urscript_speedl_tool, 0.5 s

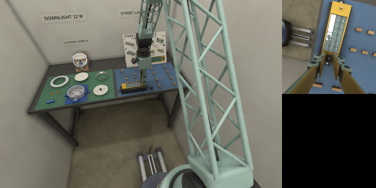R 16 679 755, 0 100 0, -29 0 96, 24. Camera 755, 0 74 67, 100 0 0

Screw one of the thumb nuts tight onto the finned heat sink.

speedl(in_tool([0.000, 0.000, 0.000, 0.00, 0.00, 0.82]), a=5)
rq_move(234)
